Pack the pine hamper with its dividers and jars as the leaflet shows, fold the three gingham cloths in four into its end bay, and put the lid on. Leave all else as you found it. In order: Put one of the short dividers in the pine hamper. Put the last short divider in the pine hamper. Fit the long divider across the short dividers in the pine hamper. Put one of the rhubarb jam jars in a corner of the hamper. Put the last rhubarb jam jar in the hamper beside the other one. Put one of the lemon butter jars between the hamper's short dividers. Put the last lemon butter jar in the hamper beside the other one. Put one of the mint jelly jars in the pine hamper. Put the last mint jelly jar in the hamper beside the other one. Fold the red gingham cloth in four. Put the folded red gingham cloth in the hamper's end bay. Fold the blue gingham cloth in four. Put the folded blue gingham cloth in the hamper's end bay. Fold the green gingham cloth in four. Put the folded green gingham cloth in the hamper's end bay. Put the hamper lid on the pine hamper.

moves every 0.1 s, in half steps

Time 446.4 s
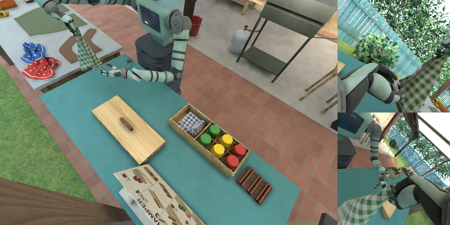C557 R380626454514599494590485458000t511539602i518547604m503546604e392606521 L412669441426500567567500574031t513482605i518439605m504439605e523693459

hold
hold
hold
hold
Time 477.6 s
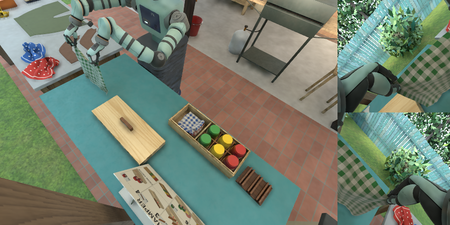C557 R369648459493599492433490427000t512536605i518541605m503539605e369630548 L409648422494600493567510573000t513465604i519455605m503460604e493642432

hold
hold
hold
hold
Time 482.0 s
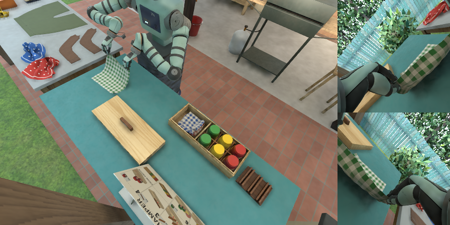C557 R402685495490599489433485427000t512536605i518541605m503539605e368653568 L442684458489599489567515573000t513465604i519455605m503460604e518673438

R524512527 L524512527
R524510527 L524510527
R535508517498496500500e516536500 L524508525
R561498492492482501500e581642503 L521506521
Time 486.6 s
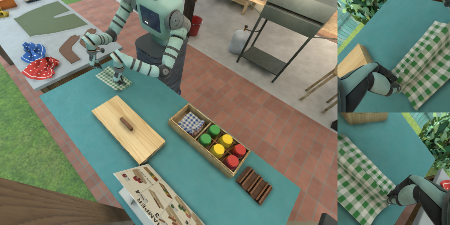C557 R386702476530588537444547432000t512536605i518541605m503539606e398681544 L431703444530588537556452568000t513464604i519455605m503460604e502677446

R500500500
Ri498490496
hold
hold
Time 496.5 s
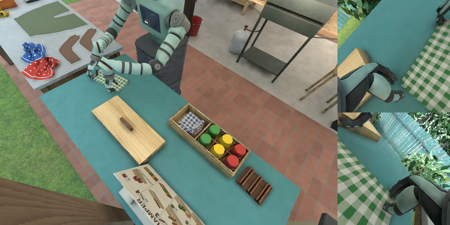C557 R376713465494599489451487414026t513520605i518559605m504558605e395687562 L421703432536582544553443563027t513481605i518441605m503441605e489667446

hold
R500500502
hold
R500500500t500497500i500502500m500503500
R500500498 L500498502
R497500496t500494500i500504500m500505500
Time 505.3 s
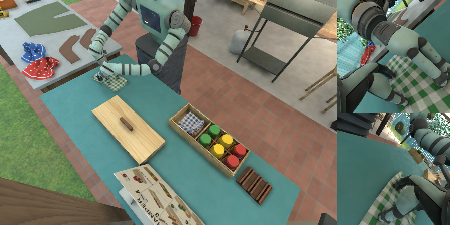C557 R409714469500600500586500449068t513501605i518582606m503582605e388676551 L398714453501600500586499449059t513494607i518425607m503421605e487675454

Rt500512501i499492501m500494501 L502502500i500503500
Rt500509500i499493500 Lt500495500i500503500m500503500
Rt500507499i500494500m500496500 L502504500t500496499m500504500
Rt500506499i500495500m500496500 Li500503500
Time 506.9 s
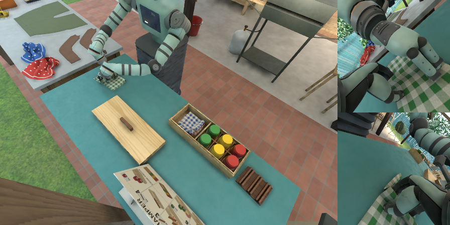C557 R409714469500600501586501449032t513519604i518563605m503563605e388676550 L398714453501600500586499449027t513480604i518441605m503439604e487675454

Lt500506500i500494500m500496501
Rt500498500 Lt500505500i500494500m500496501
Rt500498500i500502500m500503500 Lt500504500i500494500m500496501
R500504502 Lt500503500m500495501
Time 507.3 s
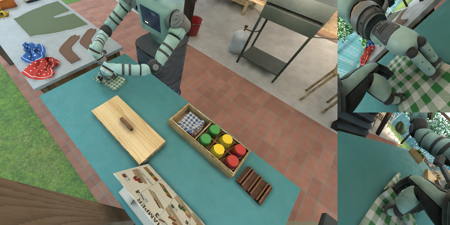C557 R409714469500600500586500449037t513515604i517564605m503563605e388676550 L398714452501600500586499449038t513486604i518436605m503437605e487675454

Rt500503500i500498500m500499500 Lt500497500i500501500m500499501
R500502500t500508499i500494499m500497500 Lt501491499i500505500m500502500
Rt501513498i500492499m500495500 Lt501486498i500508499m500504500
Rt501512498i500492499 Lt501487498i500508499
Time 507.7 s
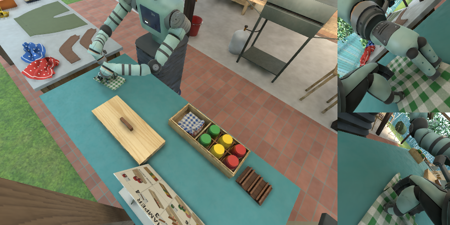C557 R409714469500600501586501449027t513521604i517560605m503561605e388676550 L398714453501600500586499449029t513480604i518438605m503438604e487675454

R500502502t500509498i500494499m500496499 Lt500491498i500507499m500504500
Rt500506499i500494499m500496500 Lt500494499i500506500m500504500
R500502502t500502500i500496500 L504504499t500496499m500504500
R500502502t500499501i500499501 Lt499509502i500496501m500498501
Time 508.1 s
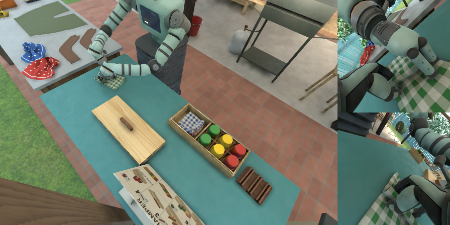C557 R409714469499600501586501449012t514530602i517553604m503556604e388676550 L398714452501600500586499449013t514470602i518446604m503444604e487675454

R500498500500500500500t500497501 L502498500500500500500i500493502m500496502
R500498500t500499501m500499501 Li500493501
Ri500499500m500498500 L500498502t500504501i500494501m500497502
Lm500497501
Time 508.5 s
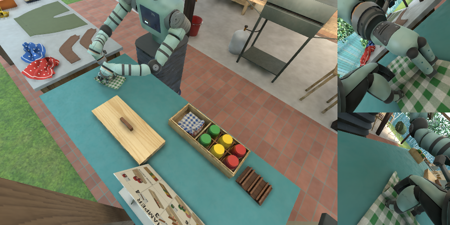C557 R409714469500600501586501449013t513528603i517552604m503555604e388676550 L398714452500600500586499449027t513480604i518440605m503441605e487675454

Rt500501500i500499500
hold
Lt500499500i500501500m500500501
R502502502t499498501i500502501m500501501 L502502502t500494499i500505499m500502499
Rt499495501i501504501m500502501 L502504502t501489498i500508498m500504499
Rt499494501i501505501 Lt501487497i500509498m500505499
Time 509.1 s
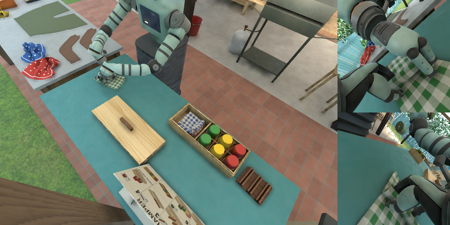C557 R409714469500600501586501449013t513527604i517552605m503554605e388676550 L398714453500600500586499449021t513476604i518442605m503442605e487675454

R500504502t500494501i501505501m500503501
Rt500494501i500505501 Li500504500
Ri500505501 L502502500t500500501i500501500m500501500
Rt500495501i500506501m500503501 Lt499503501
L502504500t499504502i500499501m500500501
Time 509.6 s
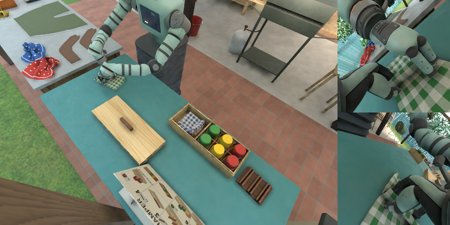C557 R409714469500600500586501449021t513523605i518556605m503556605e388676550 L398714453500600500586500449009t513468603i518448604m503447604e487675454

R500502500t500496500
Rt500496500 Lt500504501i500498501
R502504500 Lt500503501i500498501m500500501
Rm501502501
hold
Rt500504500i500498500m500498500 Lt500502501
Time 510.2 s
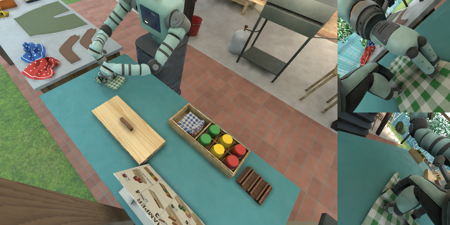C557 R409714469500600500586500449025t512519604i518557605m504557605e388676550 L397714453500600500586500449010t513471604i518449605m503447604e487675454

Rt501505499m500499499 L502504500t500503501
Rt501510498i500495499m500497499 Lt500504501m500499501
Rt501513497i500492498m500496499 Lt500505501i500498501
Lt500501500i500499500
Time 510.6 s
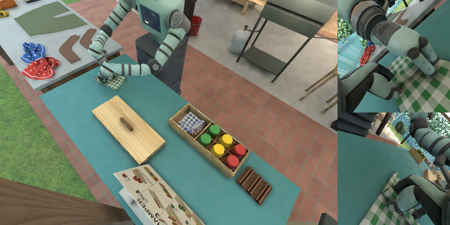C557 R409714469500600501586501449010t513530603i518551604m504553604e388676550 L397714453500600500586500449012t513472604i518448605m504447605e487675454

Rm500497500 Lt500496499i500502499m500501500
R500502502t500504499i500497499m500498500 Lt501491497i500505498m500502499
Ri500497499m500498500 L504502499t501489497i500506498m500503499
R500504502t501504499i499496500m500498500
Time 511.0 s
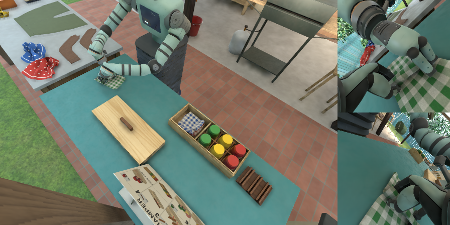C557 R409714469500600501586501449005t513532602i518549603m504551604e388676550 L398714452501600500586499449002t514465602i518452604m504449604e487675454

L502502502
Rt501505499
Ri500496499m500498500 L502504502t500497499i500503500
Lt500498499i500502500
R500504500t501504499i500497499 Lt500499500i500501500m500500501
Rt501506498i500496499m500498500 Lt500495498i500503499m500501500
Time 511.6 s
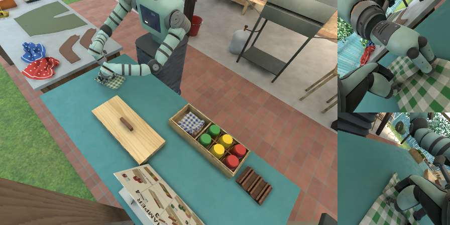C557 R409714469500600501586500449002t513533603i517547604m504548604e388676550 L397714453500600500586500449002t514466603i518452604m503450604e487675454

Lt500494498m500502500
Ri500496499 Li500504499
Rt501507498
Ri500496499
Ri500495499m500499500 Lt500493498
hold
Rt501507498m500498500 Lm500502500
Ri499495498 Li499504499
Rt501508497
Rm500498499
Li500505498m500503499
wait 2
R500500502 L502502500
R500496502 L502498500
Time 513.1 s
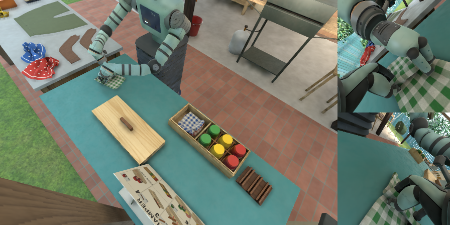C557 R409714469500600501586501449000t512533603i517546604m504546604e388676550 L397714453500600500586500449001t513465603i518453604m503451604e487675454

R500490502 L502492500
R500482502 L502484502
R502476502 L502476502
R504472501 L504472501t501493497
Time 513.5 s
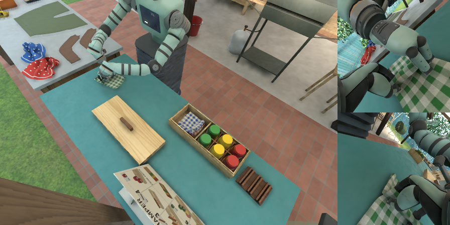C557 R408711469499600501586501449000t512534603i517546604m504546604e387675551 L397712452501600500586499449001t513465603i518453604m503451604e487674454

R502472502 L502472502
R502472502 L502472502
R502472500 L502472502
R502472500500502500500 L500472502500502500500
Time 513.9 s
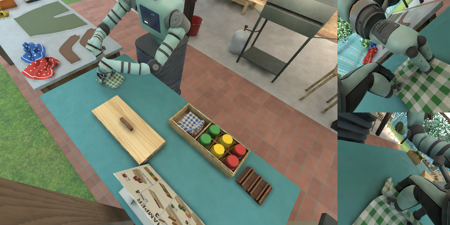C557 R409706469499600501586501449000t512534603i517546604m504546604e385672550 L398706452501600500586499449001t513465603i518453604m503451604e487672452

R502472502500504500500 L500472502500506500500
R502470502500508500500 L500470502500508500500
R504470499500510500500 L500468502500510500500
R504470499500512500500 L501468504502512500500
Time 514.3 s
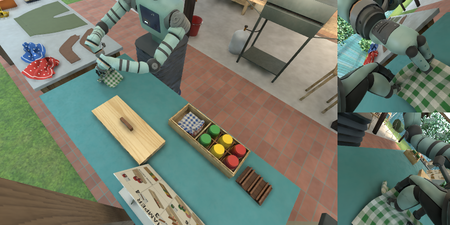C557 R409700469499600501583501444000t512534603i517546604m504546604e383670550 L397700453501600499583499444001t513465603i518453604m503451604e485669450

R504470499500512500500 L501468504502512500500
R504468499500512498500 L500470502500512500500
R504468499500512498500 L498470502500512500500
R504468499500512500500 L498468502500512500500
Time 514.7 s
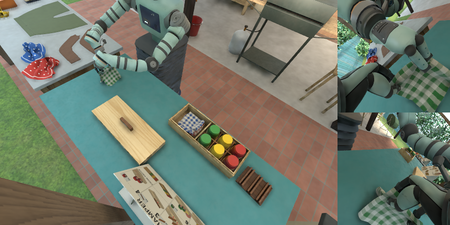C557 R410693469500600501577500437000t512534603i517546604m504546604e381667551 L397694453501600500577499437001t513465603i518453604m503451604e483665449

R504472499500512500500 L501470504500510500500
R504476499500510500500 L503476504500508500500
R502482500500506500500 L502482502500506500500
R502488500 L500488502500504500500
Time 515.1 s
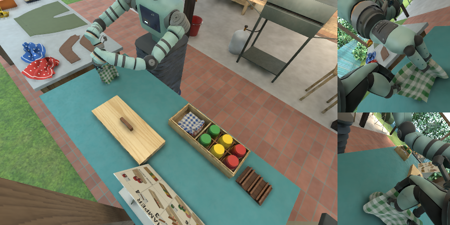C557 R410689468500600501573501431000t512534603i517546604m504546604e379665551 L396689453501600500573499432001t513465603i518453604m503451604e481662448

R502494500498502500500
L502496502
R500498502500500500500
hold
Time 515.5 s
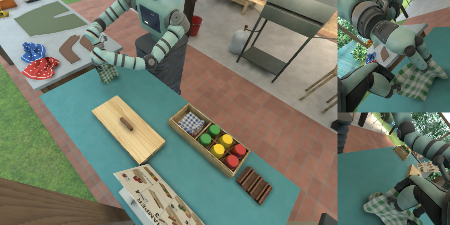C557 R410688468500600500572500431000t512534603i517546604m504546604e379665551 L396688454501600500573499431001t513465603i518453604m503451604e480661448

R502496502
hold
L504498499
hold
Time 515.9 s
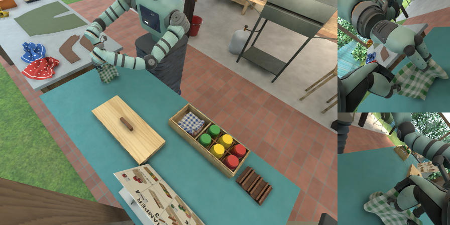C557 R410688468500600500572500431000t512534603i517546604m504546604e379665551 L396688453501600500573499431001t513465603i518453604m503451604e481661448

hold
hold
hold
hold
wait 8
